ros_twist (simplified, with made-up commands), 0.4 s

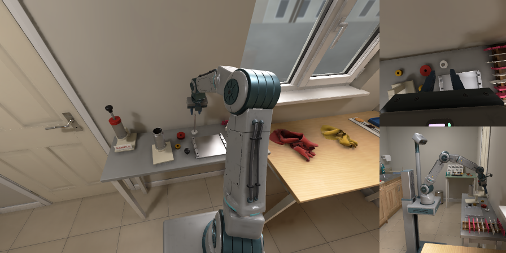R 664 -4 203, 34 -1 -94, -3 -100 0, 36. Base. Camera 6 137 685, 74 -12 -67, -16 -99 0

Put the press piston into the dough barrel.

twist: {linear: {x: 0.003, y: -0.004, z: -0.001}, angular: {x: 0.00, y: 0.00, z: 0.04}}
gripper: {position: 0.036}
cmd_vel: {linear: {x: 0.000, y: 0.000}, angular: {z: 0.000}}
